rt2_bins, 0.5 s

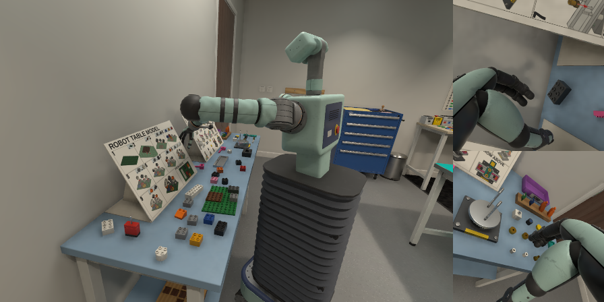R 441 -372 182, 0 0 -100, 100 0 0, 81, tips 13 -10 103, 18 89 104, 3 90 105. L 563 267 130, 0 25 -97, -100 4 1, 47, tips 13 -9 105, 18 -69 105, 3 -69 105. Base. Camera -288 930 483, 61 -72 -33, -75 -66 5

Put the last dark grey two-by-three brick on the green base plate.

0 128 128 128 128 128 128 0 128 128 128 128 128 128 128 128 128 184 131 82 128 129 130 107 128 128 128 128 128 128 128 128 128 128 128 128
